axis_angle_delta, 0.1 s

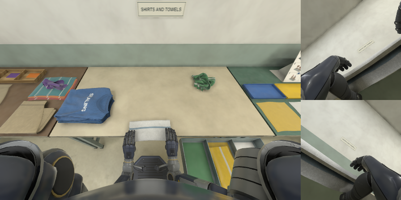R 313 -115 803, 90 4 -44, 44 2 90, 83, tips 15 -2 125, 21 96 126, 4 96 126, -13 96 121, -28 97 106. L 306 115 796, 97 -5 -25, -25 1 -97, 83, tips 15 2 125, 21 -96 126, 4 -96 126, -13 -97 122, -28 -97 106. Base. Head 0 54. Camera 104 0 1515, 58 0 -81, 0 -100 0

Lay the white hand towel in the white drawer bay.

right position: -0.7 -0.1 0.1; rotation: 0.03 1.00 0.00 0.5; gripper: 6.5; thumb: 0.0 1.1 0.0; index: 0.0 -1.1 0.0; middle: 0.0 -1.1 0.0; ring: 0.0 -1.3 0.0; little: 0.0 -1.1 0.3
left position: -0.6 0.0 0.2; rotation: 0.01 1.00 0.00 2.5; gripper: 6.5; thumb: 0.0 -1.1 0.0; index: 0.0 1.1 0.0; middle: 0.0 1.1 0.0; ring: 0.0 1.1 0.0; little: 0.0 1.0 0.3
base: 0.0 0.0 0.0
head: 0.1 0.0
